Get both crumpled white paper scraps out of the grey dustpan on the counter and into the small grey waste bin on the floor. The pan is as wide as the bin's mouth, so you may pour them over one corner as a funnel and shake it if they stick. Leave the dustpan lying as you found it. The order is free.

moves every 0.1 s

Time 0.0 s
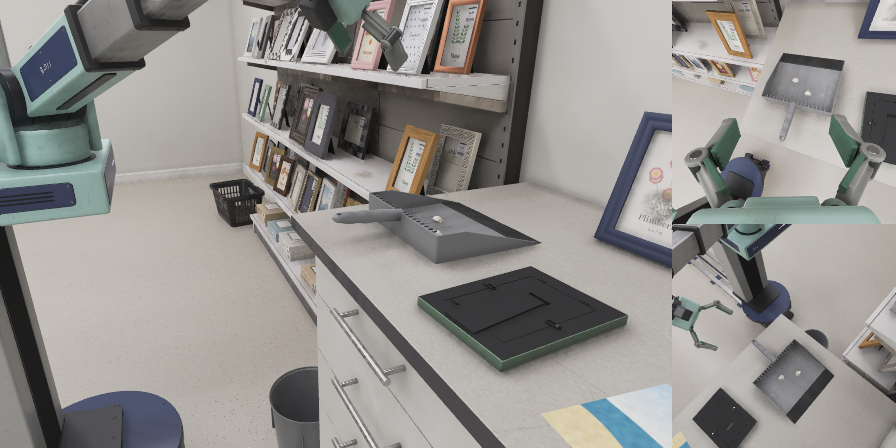C521 R510505421544569558565521427096e466474403

R500500500500500500497
R500501500499499499500
R499503501498497497493
R498507502495493492500
R496511504491489488497
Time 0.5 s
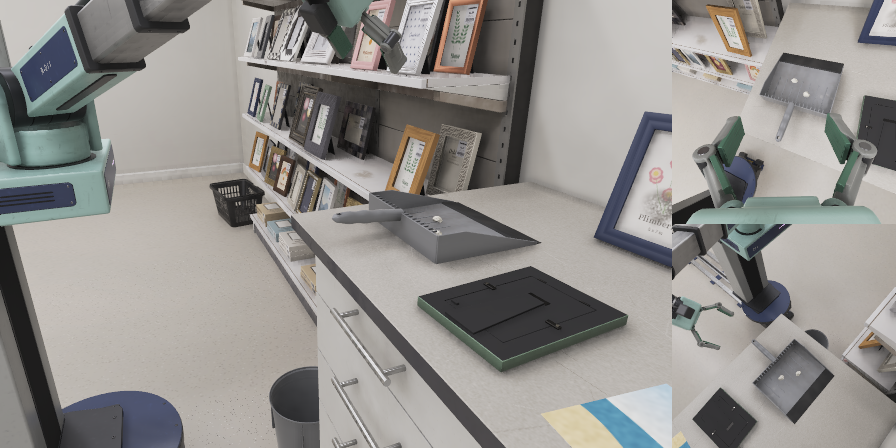C521 R509506422544569558569515430087e466475403

R495515505487485483500
R494518506483482479496
R493520507481480477500
R493521507480479477497
R493522508480478477500
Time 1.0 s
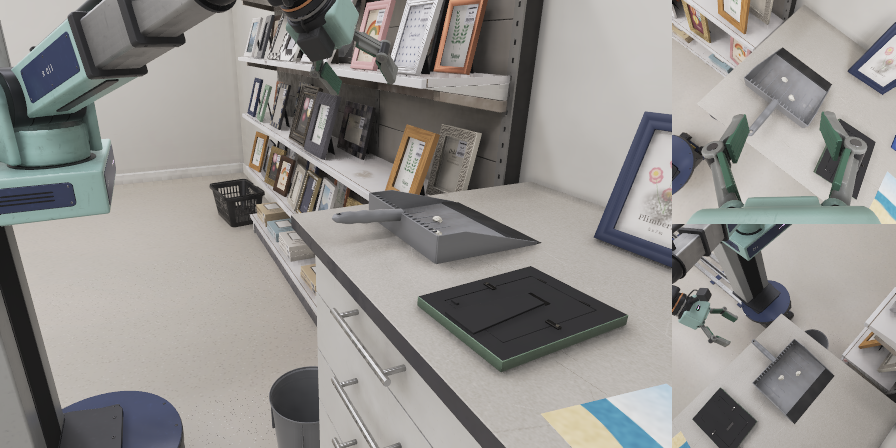C521 R507514425550568553584475453080e460482408

R494522507479478477496
R494522507479478477500
R494521507478479478497
R495521508478479478500
R495521508477479479496
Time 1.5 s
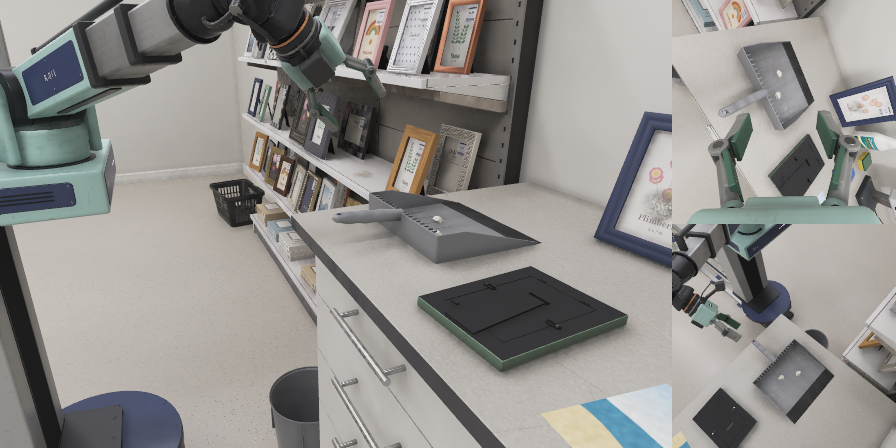C521 R504523428556567548578438494071e454491414

R496522508477479479500
R496523507476479479497
R496522507476479480500
R496522508475479480496
R497522508475479481500
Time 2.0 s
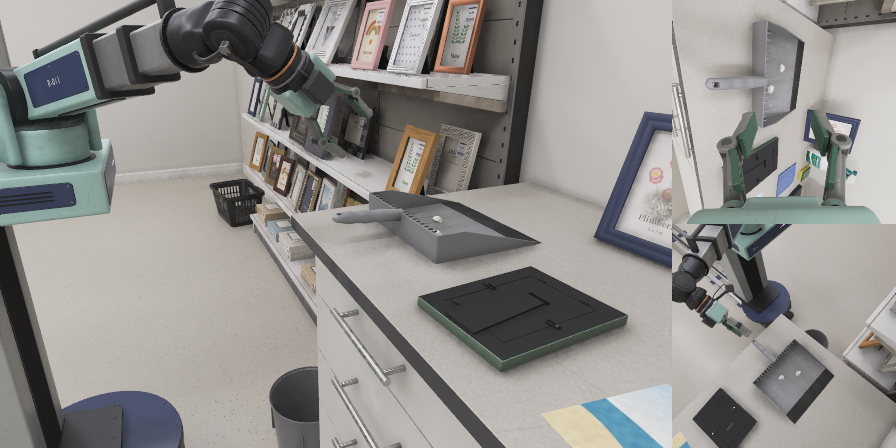C521 R503533431562565543551424541062e448500420

R498522508474479481497
R499523507474480481500
R499523507474480482500
R500522507474480482500
R501522507473480483500
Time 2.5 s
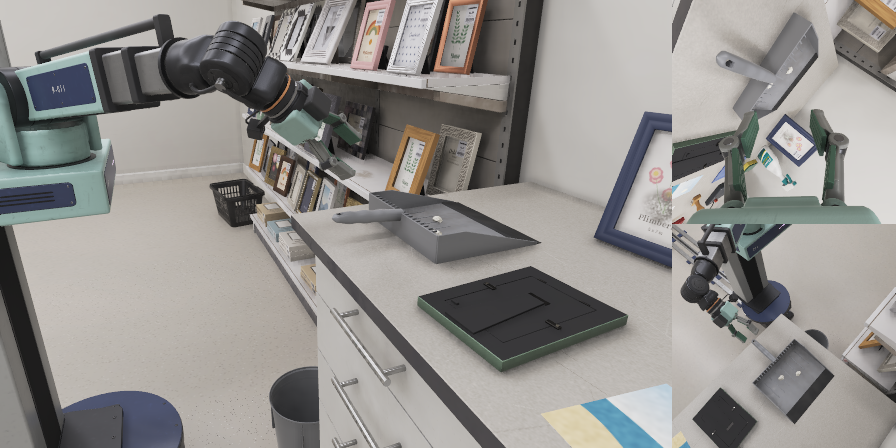C521 R502543434567564538514439578059e444509426

R503522508472480483500
R504522508472480484500
R506521507472481484500
R507521506473481485500
R508518506475483486500
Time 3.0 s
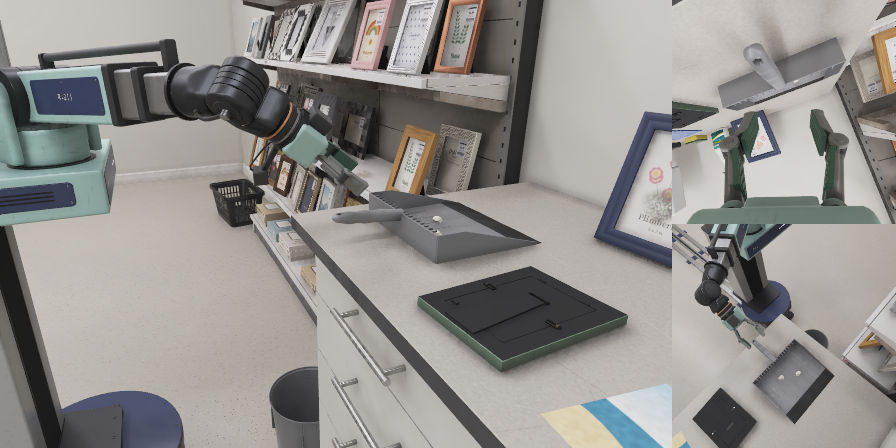C521 R505552437572561532478477595059e443518432

R508515505478485489500
R506511504483489491500
R504507502488493494500
R502504501493496497500
hold
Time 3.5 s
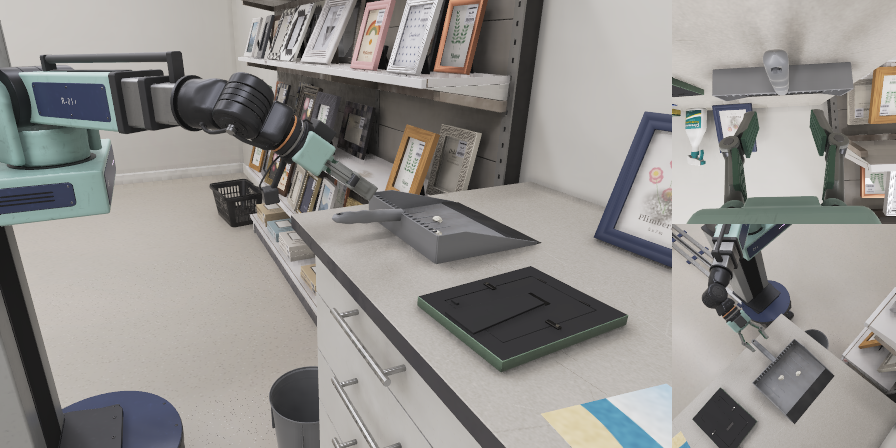C521 R507556439574560529464499593059e443522435

R501501500
hold
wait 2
R503504501
R507510502
R514518504
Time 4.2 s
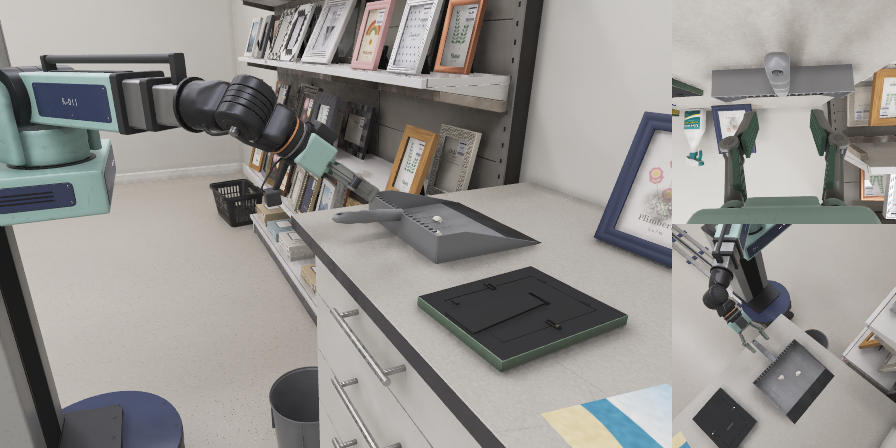C521 R508557439574560529464500593059e445523435

R520525506
R522528507
R521526507
R518523507
R515518506
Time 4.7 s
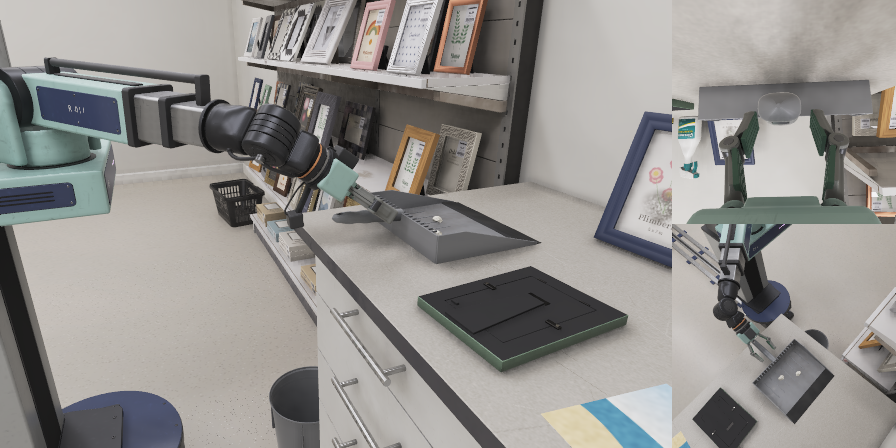C521 R516568442574560529464500593059e452532437

R511514504
R507509503
R504505502
hold
hold
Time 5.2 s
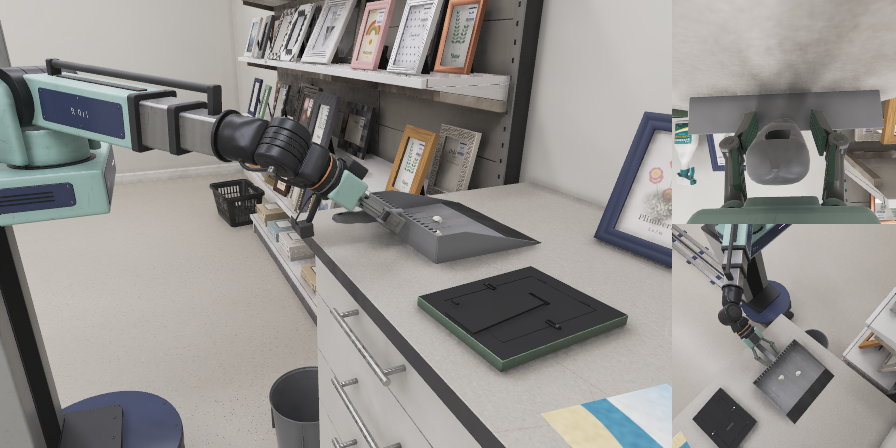C521 R520572443574560529464500593059e456535438

R500500500500500500460
R500500500500500500460
R500500500500500500460
R500500500500500500460
R500500500500500500478
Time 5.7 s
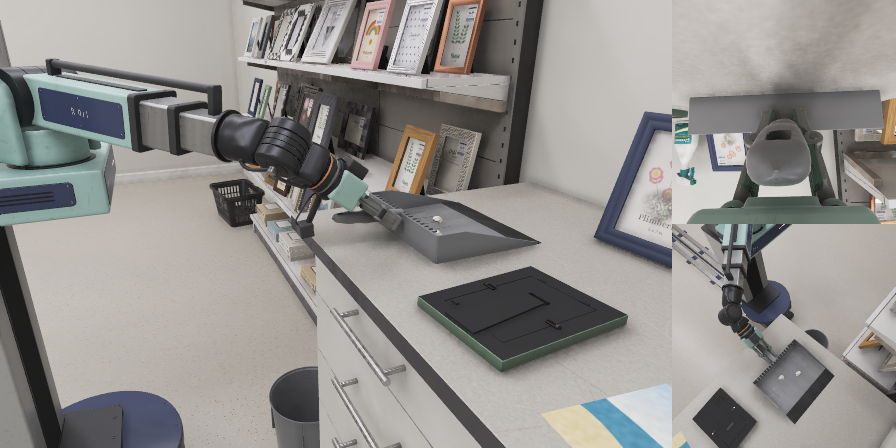C521 R520572443574560529464500593022e456535438

hold
R500499500
R500496500501500498500
R500492500501500496500
R499483499503500492500
R497475499504500489500
R492468497504500491500
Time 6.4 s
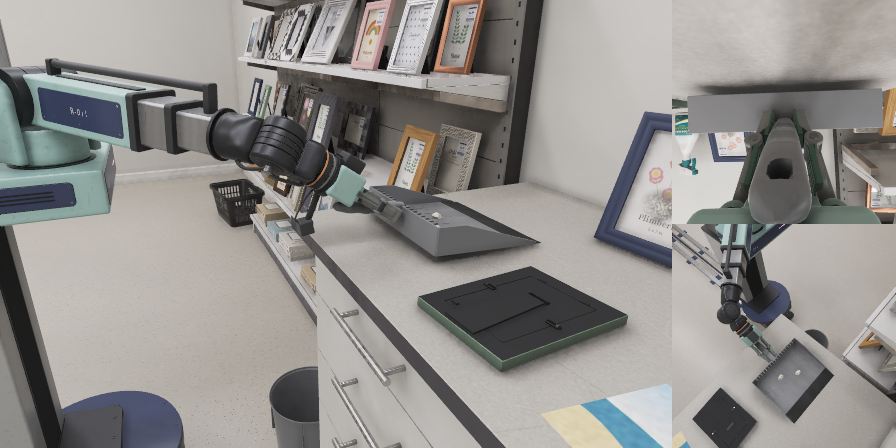C521 R519567443578555531463500593022e453534437

R488465495
R487470494
R489479496
R493488498
hold
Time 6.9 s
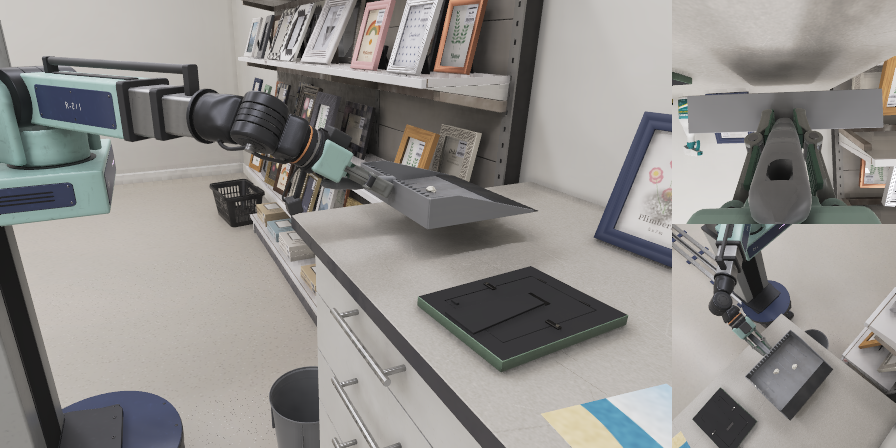C521 R515556441580551532464500593022e448527436

hold
R500499499500500498500
hold
hold
hold
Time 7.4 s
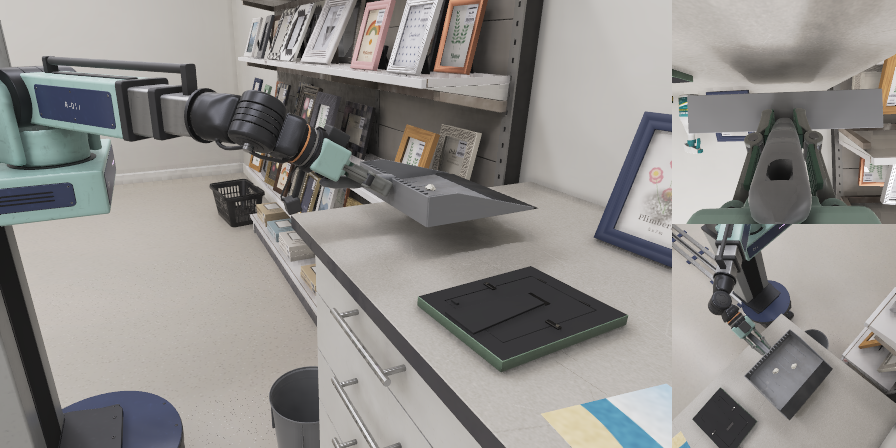C521 R515556441581550531464500593022e447527435

B497500500
R500500501501500499500 B488500500
R499499500 B475500500
B463500500
B452500500
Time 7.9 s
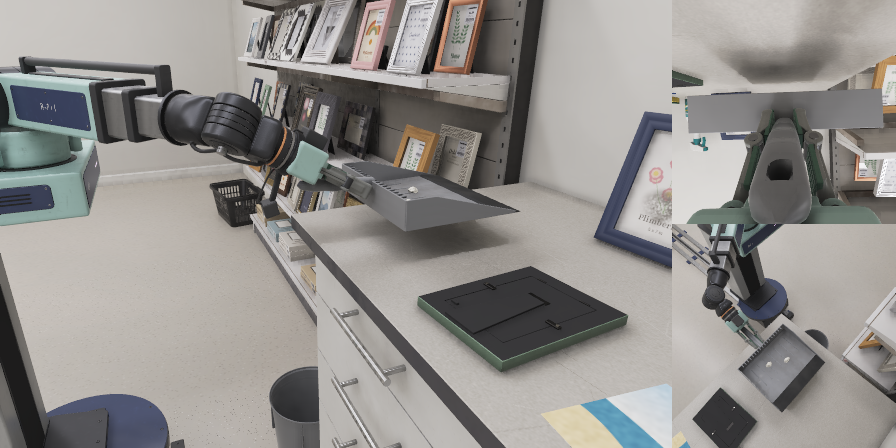C521 R506556437581550532464500593022e439527432

B444500500
B439500500
B437500500
B437499500
B440499500
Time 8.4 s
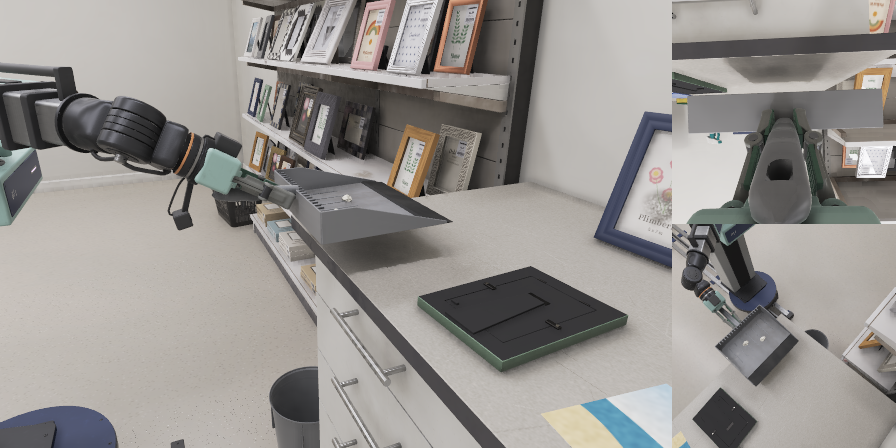C521 R476556425581550532464500593022e408527420

B446500500
B455500500
B466500500
B478500500
B491500500
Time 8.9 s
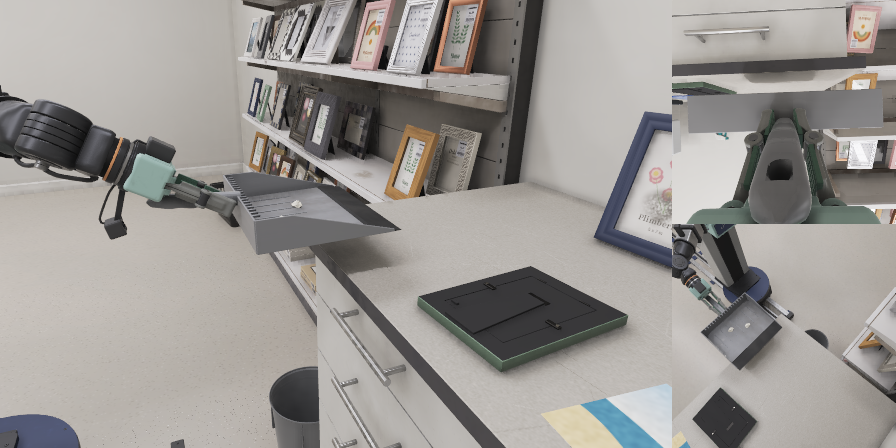C521 R454556417581550532464500593022e387527412

hold
hold
hold
hold
hold
R500499504
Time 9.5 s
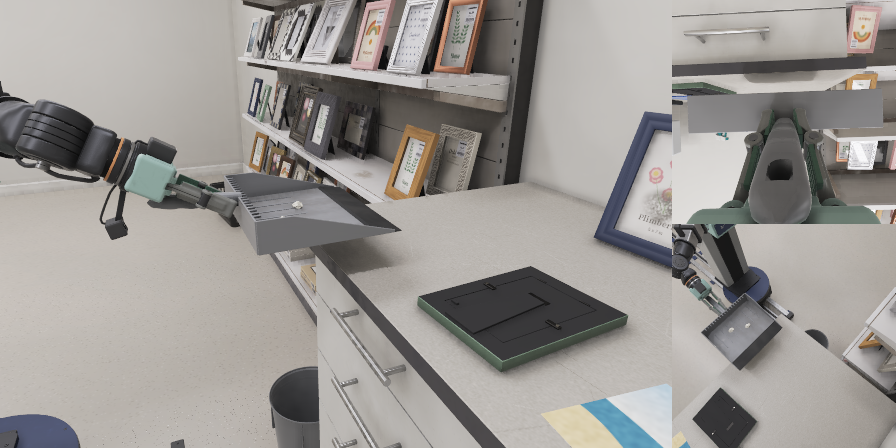C521 R455556417581550532464500593022e387527412

R500499510
R501498520
R502497531
R503495544
R503495554
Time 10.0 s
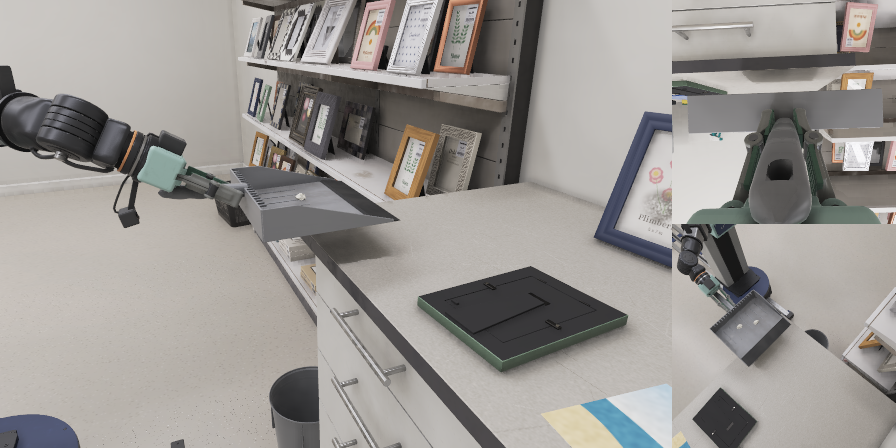C521 R456555429581550531464500593022e387526420

R503495563
R503495567501499499500
R503495570
R503495570
R503496570
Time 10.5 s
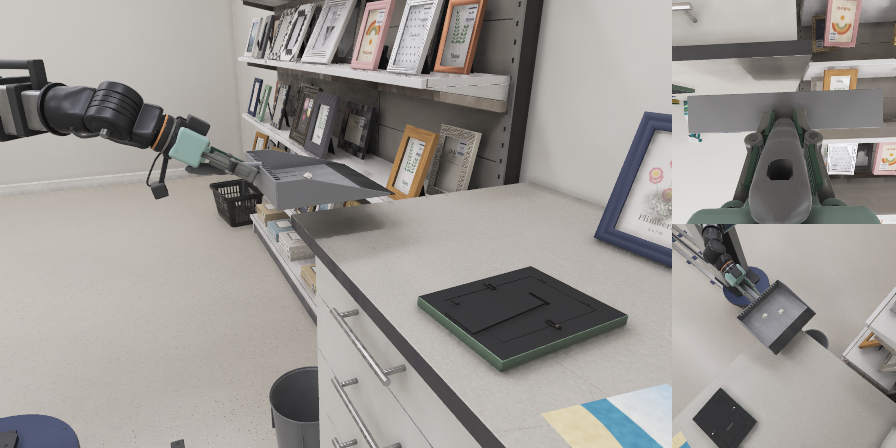C521 R458554458581550531464500593022e387525443

R502497570
R501499570500500499500
R499500571
R498503571501501499500
R497505570501501499500
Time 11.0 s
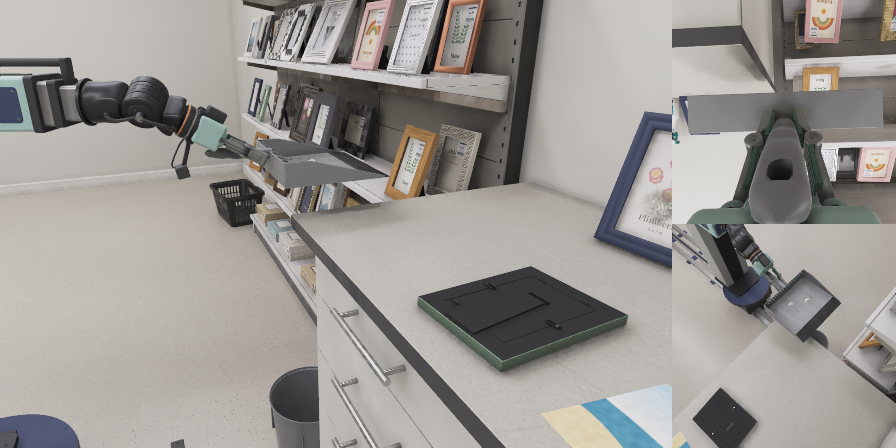C521 R458554488581550530465500594022e387525468

R494509569501502499500
R491513568501503499500
R488521565501504499500
R484528561501506499500
R481537554501507499500
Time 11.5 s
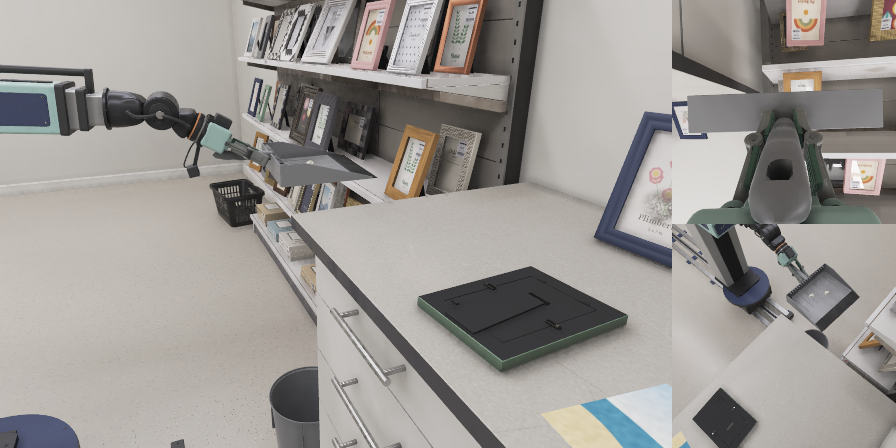C521 R454563516583550524472500596022e384531493

R477544547501509500500
R475551538501510500500
R474555530500511500500
R473559523500512499500
R473560518500513500500
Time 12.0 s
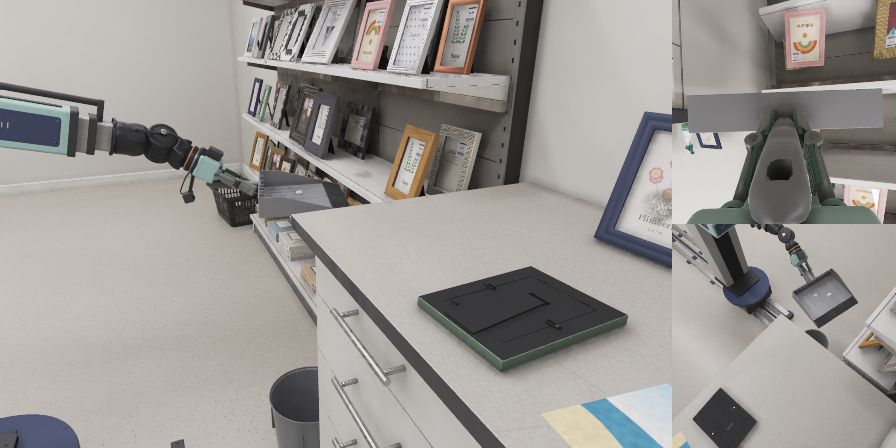C521 R443586531586550510488500599022e374549512

R473561514501513500500
R473562511500513500500
R473563508500513501500
R473564506499513502500
R473564505499513502500
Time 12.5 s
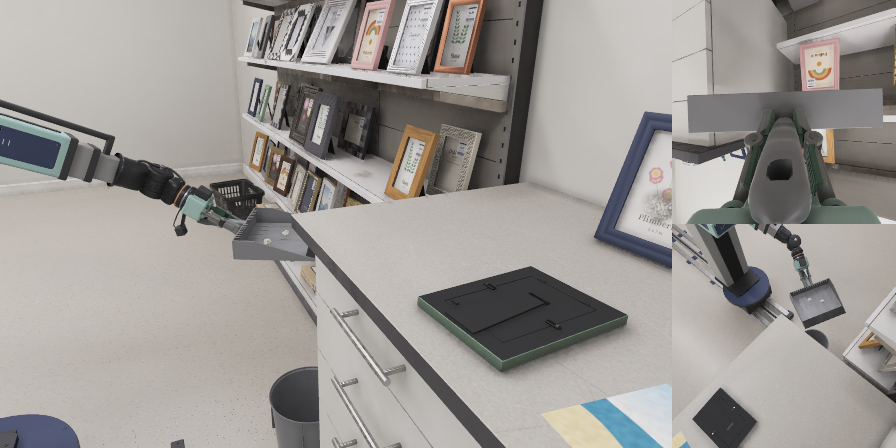C521 R432613535585551492508501600022e366571525

R472564504499513502500
R472564503499513503500
R472564502499513503500
R473564502499513504500
R473564501499513504500
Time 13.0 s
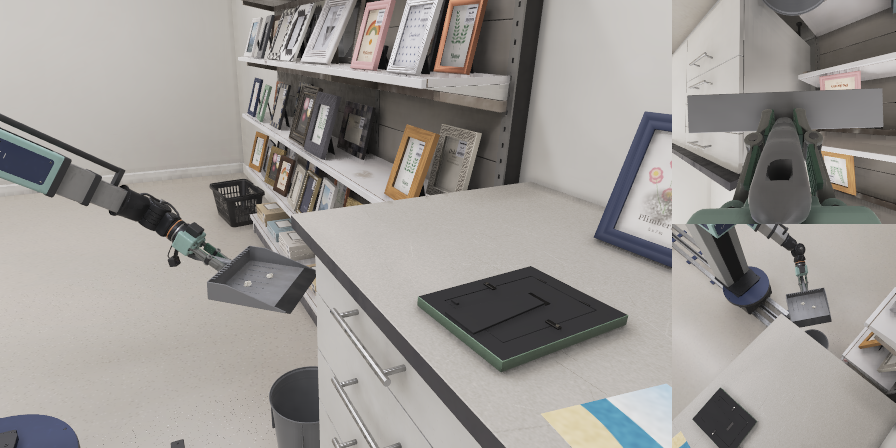C521 R420641536580555475528503596022e361593536

R474562501499513504500
R475559501499512504500
R478551501499510503500
R482541500499508503500
R487529500500506502500
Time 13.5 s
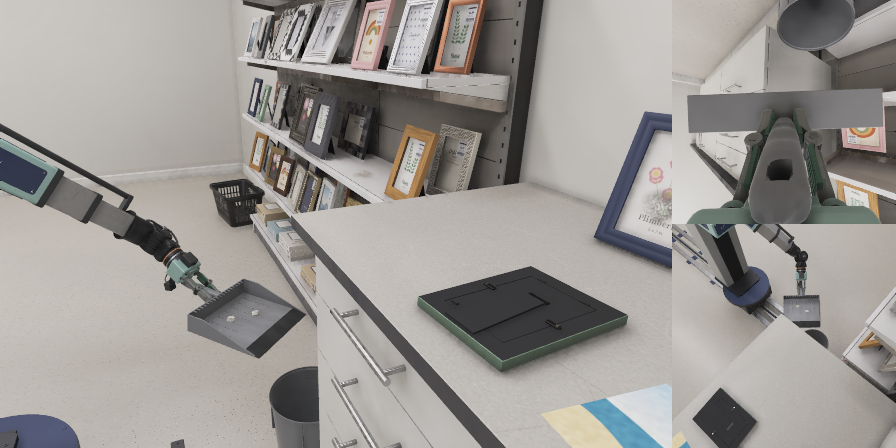C521 R411664537572559462542506590022e358613544

R491519500500504501500
hold
hold
R500500500
R500500500499500500500
hold
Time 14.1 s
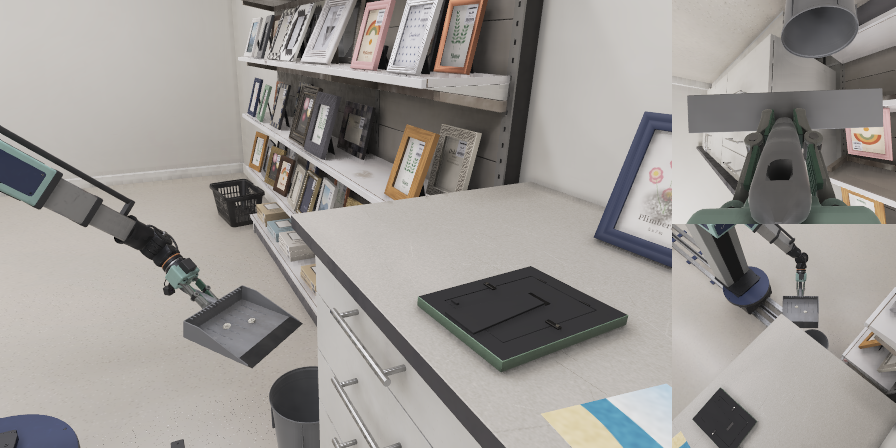C521 R409668537570560461545506589022e357617545

hold
R500499500
R501501500499501500500
R502505500499501502500
R504511501499500505500
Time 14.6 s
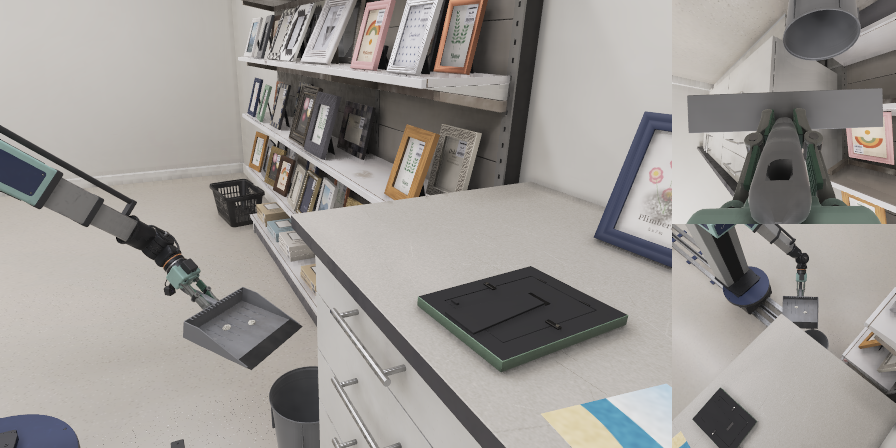C521 R409669537568561460545508589022e358617546

R508517501499500508500
R511518501499500512500
R514516502498500514500
R515511502498500515500
R517506502498500515500
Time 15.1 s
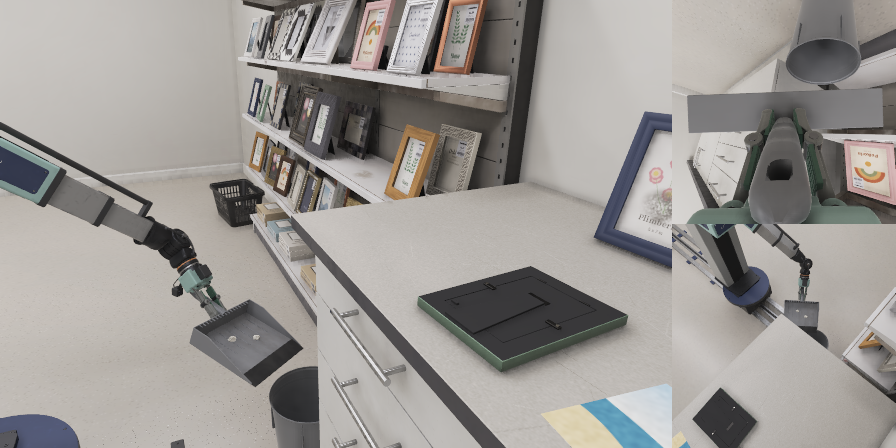C521 R414675537556572459543517589022e368618547

R519501502498500515500
R520498502498499515500
R522495502498499515500
R523493502498500515500
R526491502498500515500
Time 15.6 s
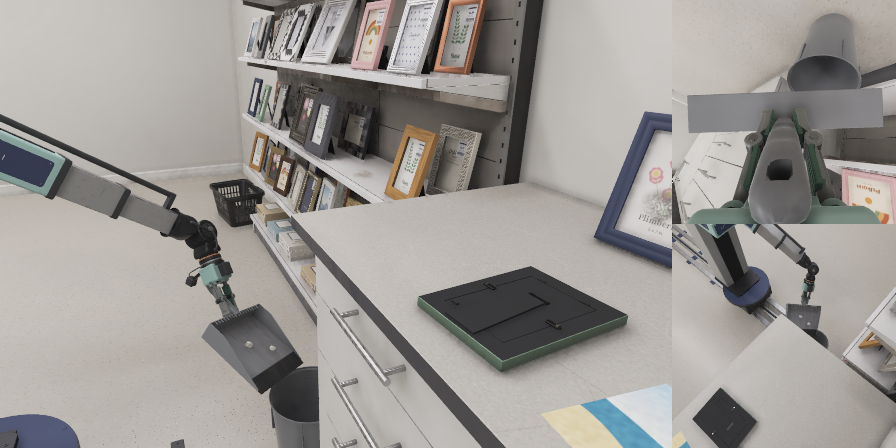C521 R424674538536583457536530588022e386613549

R529489502498500516500
R537487503498500517500
R547486504498500518500
R552487505498500518500
R553488505498500516500
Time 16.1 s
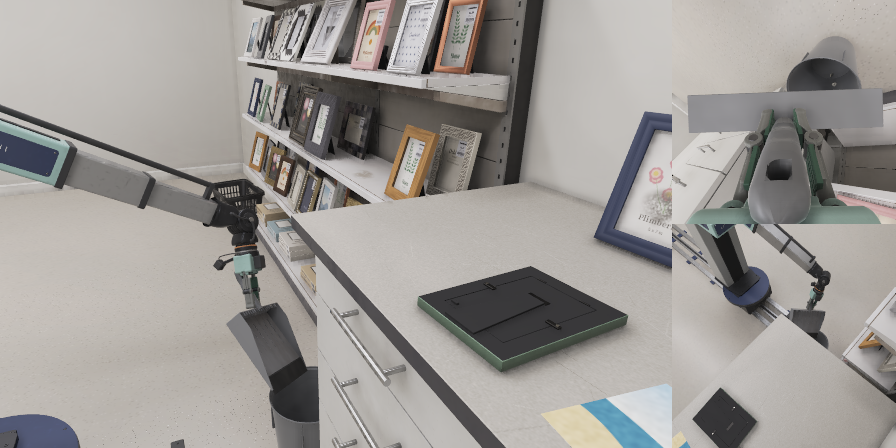C521 R442669539512589456527540588022e413607552

R545490504498500513500
R533493503499500509500
R520496501499500505500
hold
R503498500
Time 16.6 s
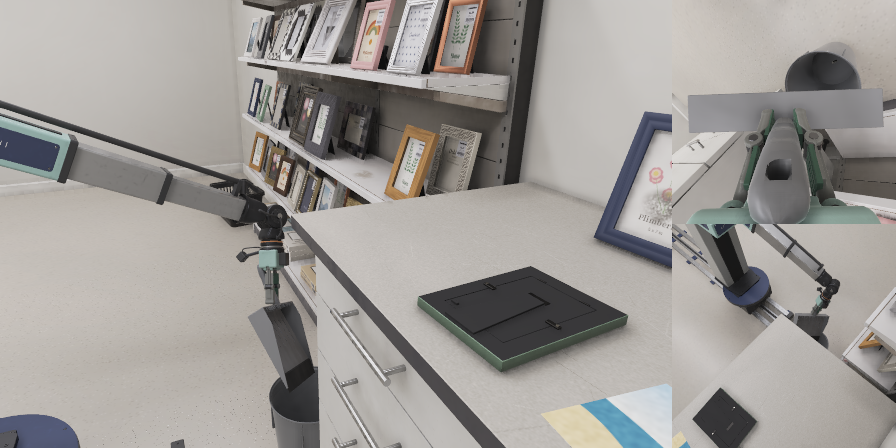C521 R453667540502589455522544587022e433606554

hold
R500499500500500500500
hold
hold
R499494503499498500500
R497487506499497499500
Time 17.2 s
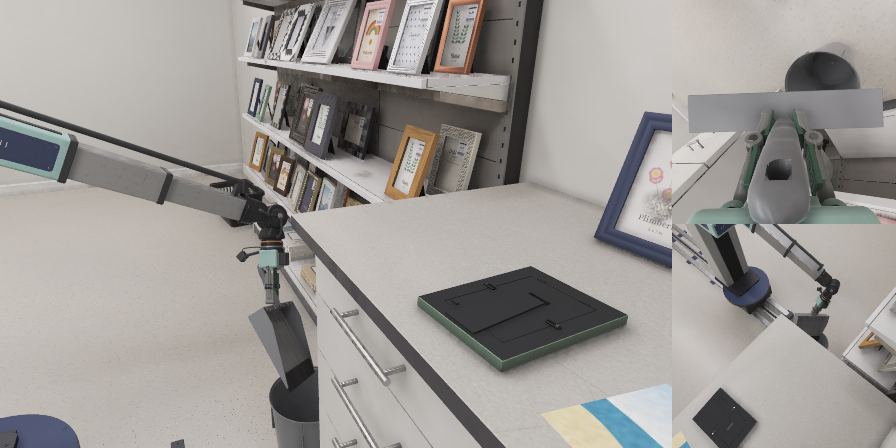C521 R453667540502589455522544587022e433605554

R494474511499494496500
R492462515500491494500
R490449517500487492500
R489440517500485491500
R491434513500484489500
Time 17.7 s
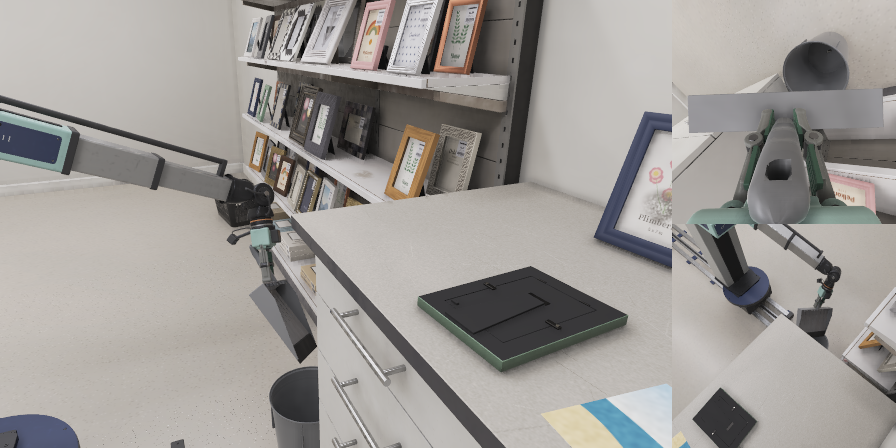C521 R450653545513589456514542589022e422590558

R492432509500484487500
R495430503501484486500
R497429498501484486500
R499430493502485485500
R500431490502485485500
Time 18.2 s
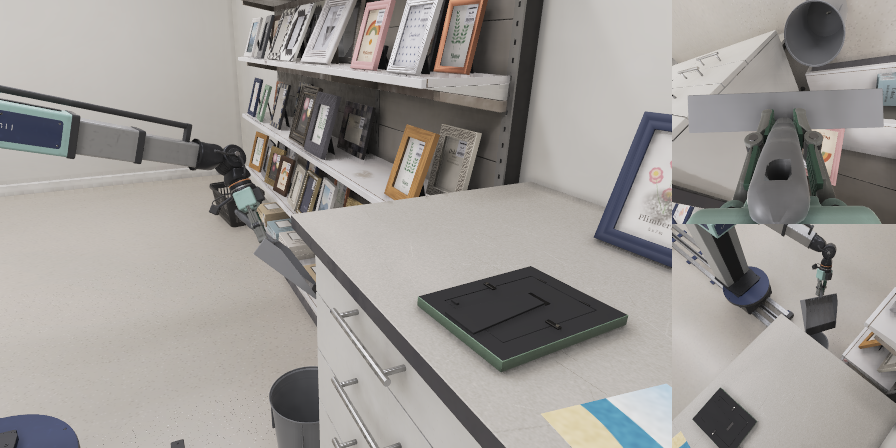C521 R448621548542584465498539592022e404566553

R501431486503485485500
R502431483504485485500
R504432479505486485500
R505434476506486485500
R507436473507487485500
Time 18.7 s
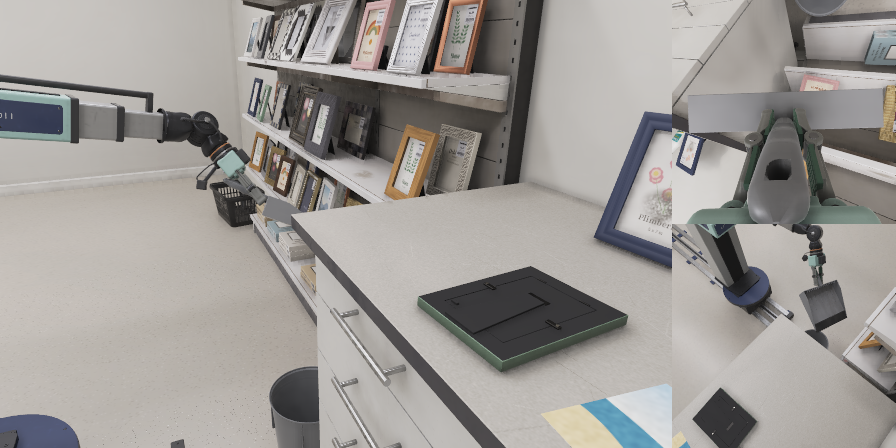C521 R449591540565574483486535593022e391545537

R509438468508487486500
R511441464509488487500
R513444460509489488500
R515449455509491489500
R517454450510492490500
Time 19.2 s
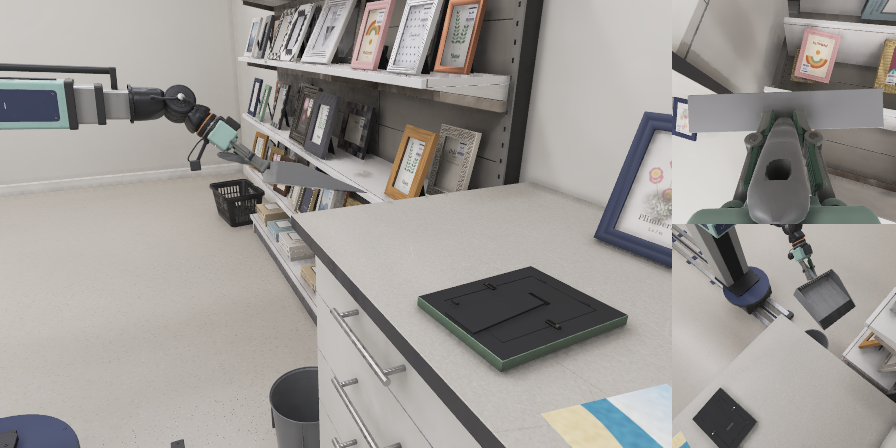C521 R453567525578562505474526593022e386530512

R520462445510494492500
R522468442510495494500
R524474440509496496500
R525478438509497497500
R526481437508498497500
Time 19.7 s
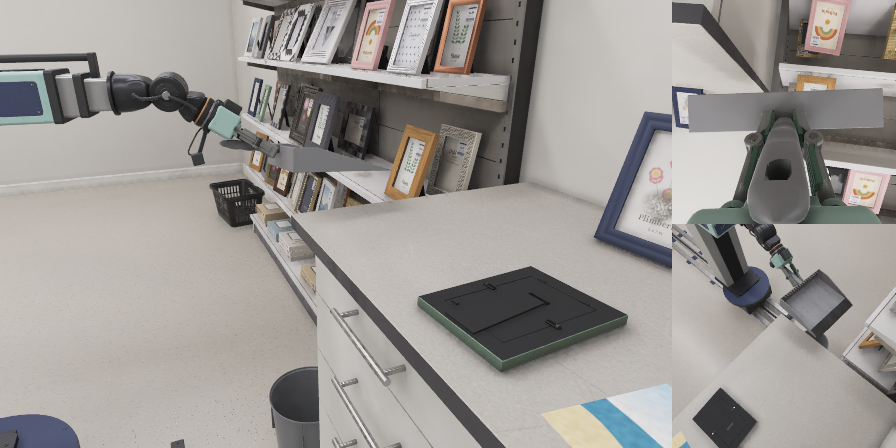C521 R462553500581555521467514593022e392522484

R527484437508498498500
R529487438507499498500
R531490438507499499500
R532493439506500499500
R534495439506500499500
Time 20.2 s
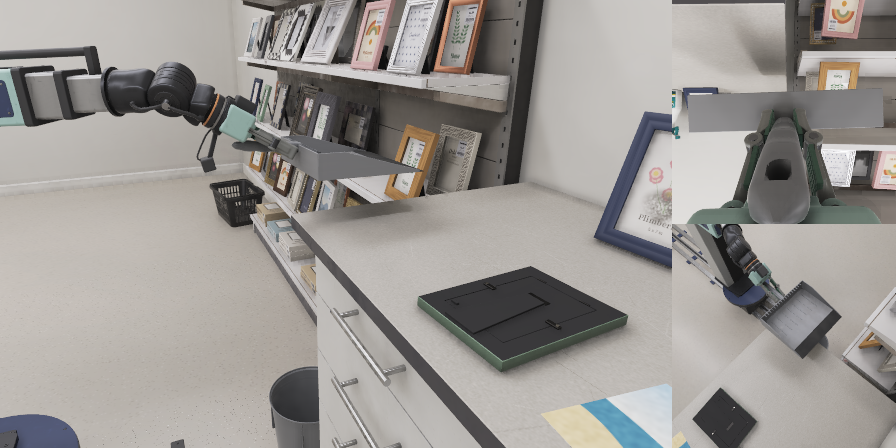C521 R475548473581552529464504593022e404520459

R537497441
R540499443503500499500
R545503448
R549507452
R554513460
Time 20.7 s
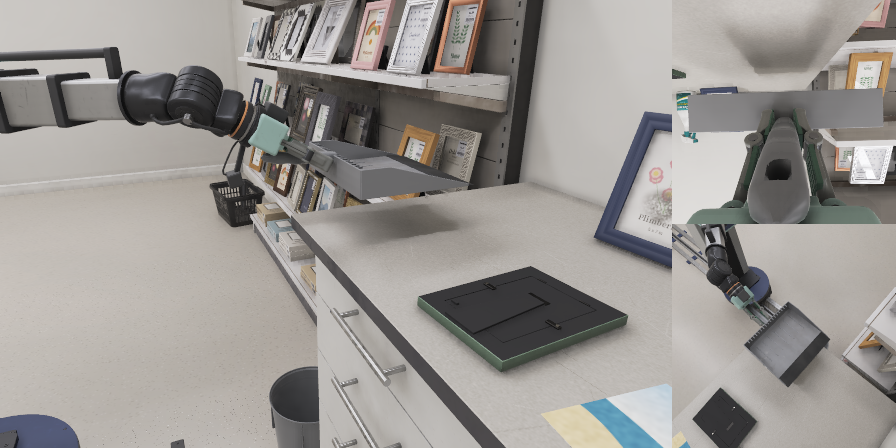C521 R490548451581550531464500593022e423521437

R556519468
R554527480
R549533490
R538535500
R528533505
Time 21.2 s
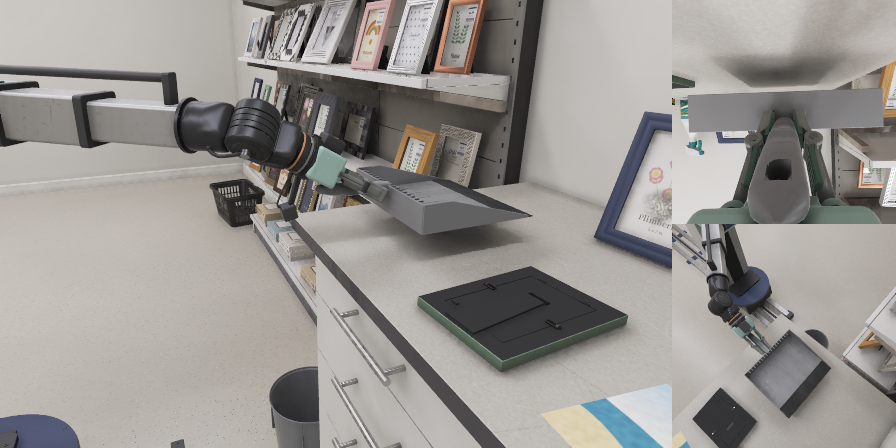C521 R515560441581550531464500593022e445531429

R517530507
R510525506
R505519504500500500500
R502512502
R500507500
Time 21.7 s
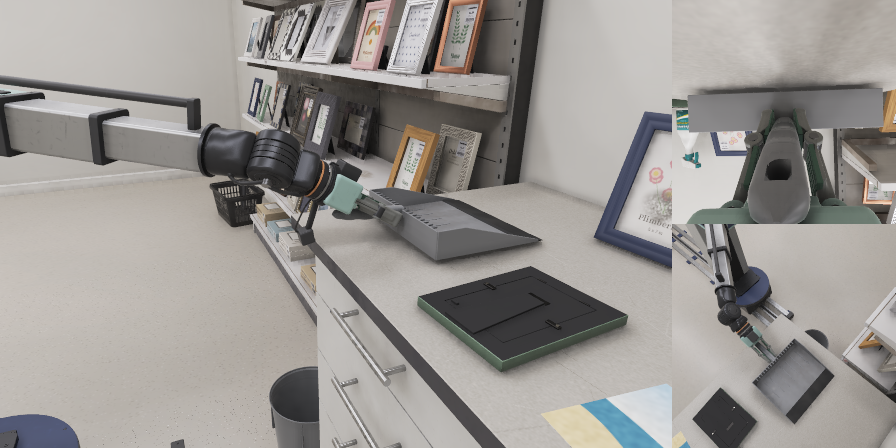C521 R520570443581551531464500593022e450540431

hold
hold
hold
hold
R500500501500500500530
hold
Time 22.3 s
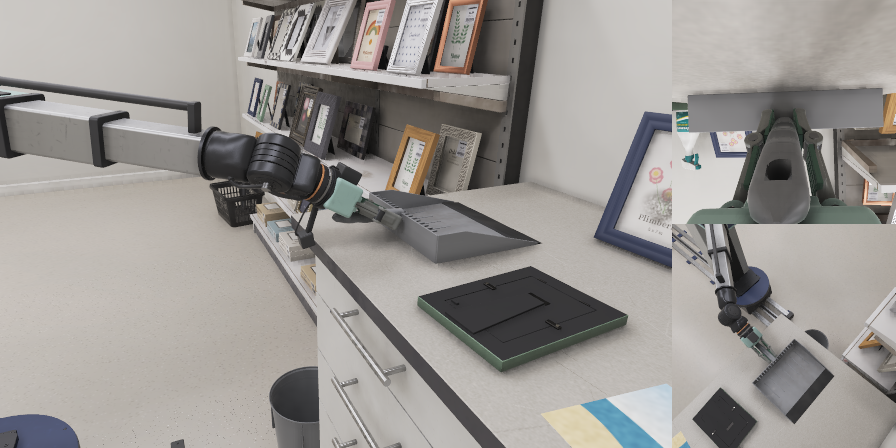C521 R520572443581551531464500593022e450541431

hold
R500500500
hold
hold
R499498499
R496495498
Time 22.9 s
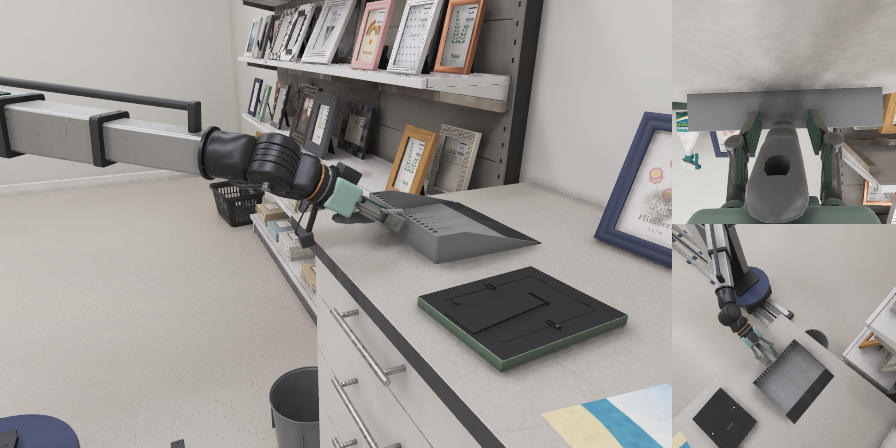C521 R520572443581551531464500593052e450540431

R491488496500500501515
R484480494500499502500
R476472490499500502529
R468465487499500503500
R462462485499500503528
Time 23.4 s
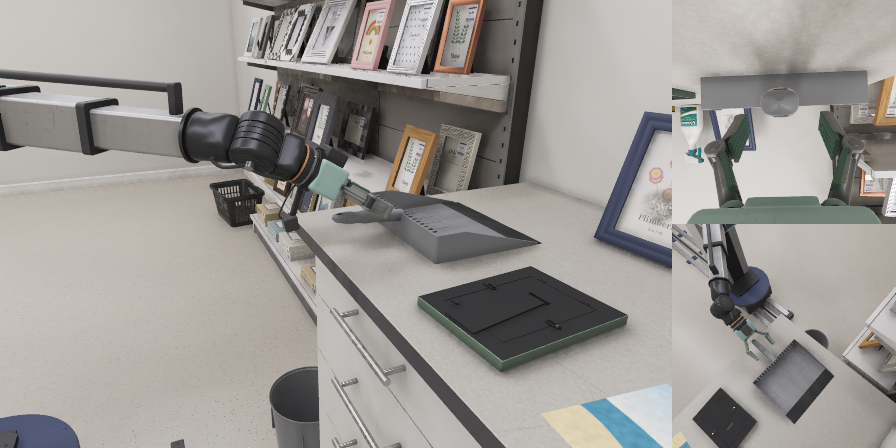C521 R514564440579552531464500593077e443532429

R459461484499500503500
R460465484499500503505
R464469485499500503500
R471476488
R480484492
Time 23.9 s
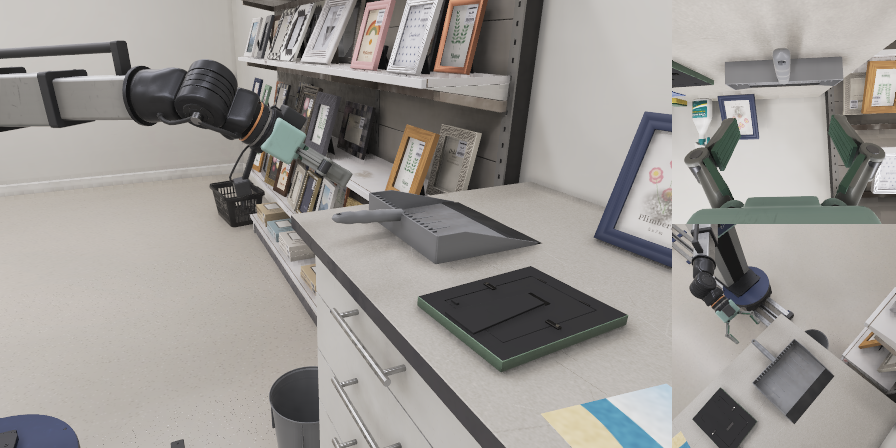C521 R496548433577557530464500593096e428517424

R488490495499500501500
hold
hold
hold
hold
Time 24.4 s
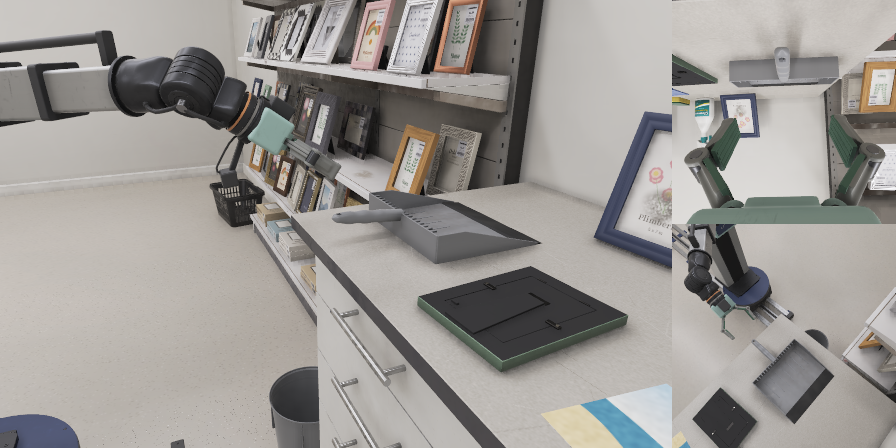C521 R493546432576558530464500593096e426515423

hold
hold
R501500500
hold
hold
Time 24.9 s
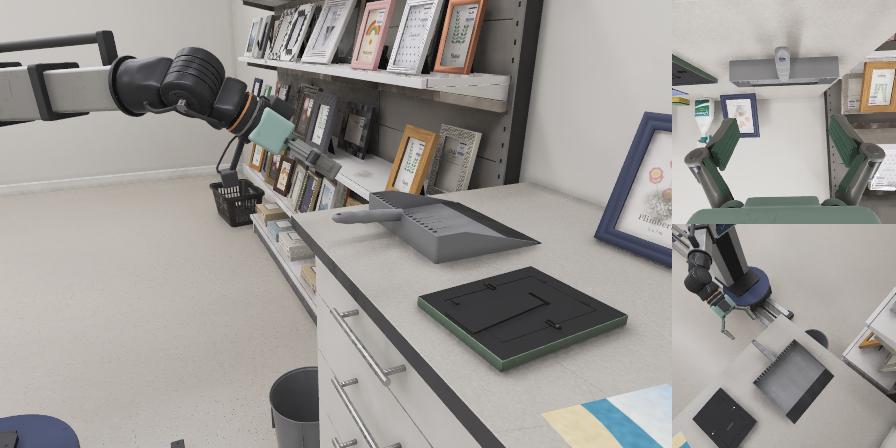C521 R493546432576557530464500593096e426515423

hold
hold
hold
hold
hold
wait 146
done
